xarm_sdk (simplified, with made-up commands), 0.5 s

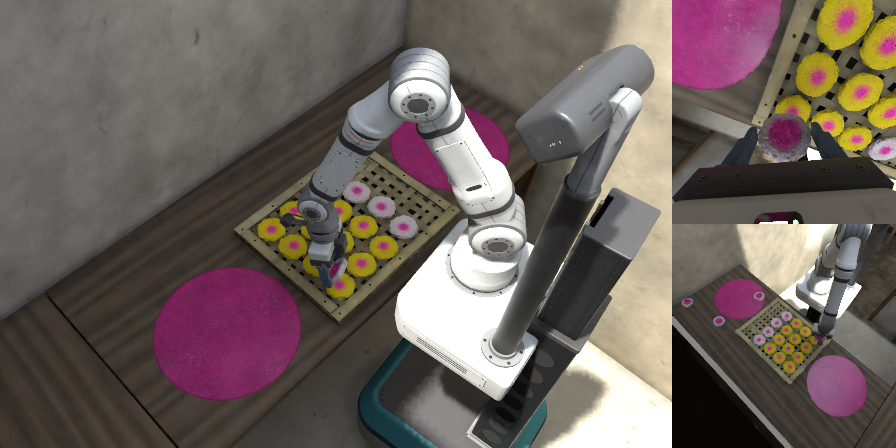R 337 197 116, -18 0 -98, 38 -92 -7, 76. Base. Camera -155 822 1360, 36 -47 -80, -79 -62 1
arm.set_servo_cartesian([336.9, 196.9, 116.1, -176.0, 9.7, 23.3])
arm.set_gripper_position(585)
base.move(0.0, 0.0, 0.0)

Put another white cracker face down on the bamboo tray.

arm.set_servo_cartesian([324.7, 103.0, 111.8, -176.8, 24.1, 5.2])
arm.set_gripper_position(565)
base.move(0.1, 0.0, 0.0)
